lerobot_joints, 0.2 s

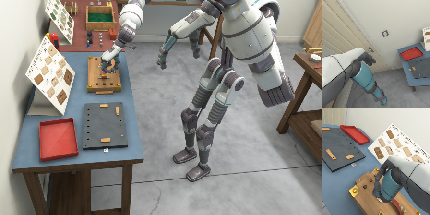R joints 65 65 -78 119 33 -60 66, 608 -272 921, 0 1 -100, 100 1 0, 0, tips 24 46 133, 27 68 135, 9 56 79. L joints 79 55 -22 103 64 -109 25, 646 427 1415, 0 0 -100, -100 0 0, 119, tips 21 14 152, 30 -130 154, 6 -130 154. Torso joints 554. Base. Camera 1180 1110 1906, -45 -63 -64, -86 51 10
{"right_j1.pos": 65.0, "right_j2.pos": 64.5, "right_j3.pos": -78.0, "right_j4.pos": 118.6, "right_j5.pos": 33.1, "right_j6.pos": -60.1, "right_j7.pos": 66.2, "right_grip.pos": 0, "right_thumb_x.pos": 23.9, "right_thumb_y.pos": 45.7, "right_thumb_z.pos": 133.0, "right_index_x.pos": 27.4, "right_index_y.pos": 68.2, "right_index_z.pos": 135.4, "right_middle_x.pos": 9.0, "right_middle_y.pos": 56.2, "right_middle_z.pos": 78.8, "left_j1.pos": 78.7, "left_j2.pos": 55.4, "left_j3.pos": -21.8, "left_j4.pos": 103.5, "left_j5.pos": 63.7, "left_j6.pos": -109.1, "left_j7.pos": 24.8, "left_grip.pos": 100, "left_thumb_x.pos": 21.4, "left_thumb_y.pos": 13.5, "left_thumb_z.pos": 151.9, "left_index_x.pos": 29.9, "left_index_y.pos": -129.6, "left_index_z.pos": 153.6, "left_middle_x.pos": 5.8, "left_middle_y.pos": -130.1, "left_middle_z.pos": 154.5, "t1.pos": 554.1, "forward.pos": 0.0, "left.pos": 0.0, "turn_left.pos": 0.0}

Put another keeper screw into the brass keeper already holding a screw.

{"right_j1.pos": 64.2, "right_j2.pos": 69.5, "right_j3.pos": -78.1, "right_j4.pos": 118.7, "right_j5.pos": 34.7, "right_j6.pos": -55.7, "right_j7.pos": 64.0, "right_grip.pos": 0, "right_thumb_x.pos": 24.8, "right_thumb_y.pos": 50.7, "right_thumb_z.pos": 130.5, "right_index_x.pos": 28.3, "right_index_y.pos": 63.7, "right_index_z.pos": 132.9, "right_middle_x.pos": 9.1, "right_middle_y.pos": 56.3, "right_middle_z.pos": 78.8, "left_j1.pos": 78.7, "left_j2.pos": 55.4, "left_j3.pos": -21.9, "left_j4.pos": 103.4, "left_j5.pos": 63.7, "left_j6.pos": -109.2, "left_j7.pos": 24.8, "left_grip.pos": 100, "left_thumb_x.pos": 21.4, "left_thumb_y.pos": 13.5, "left_thumb_z.pos": 151.9, "left_index_x.pos": 29.9, "left_index_y.pos": -129.6, "left_index_z.pos": 153.6, "left_middle_x.pos": 5.8, "left_middle_y.pos": -130.1, "left_middle_z.pos": 154.5, "t1.pos": 554.1, "forward.pos": 0.0, "left.pos": 0.0, "turn_left.pos": 0.0}
